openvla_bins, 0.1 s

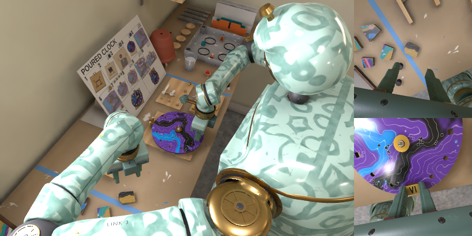R 81 62 1026, -8 65 75, 38 -68 63, 23. L -141 163 789, -10 65 75, 92 -24 32, 50. Base. Camera 867, 9 -66 -75

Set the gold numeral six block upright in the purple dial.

127 129 129 128 128 128 35 128 128 128 128 128 128 116 128 128 128
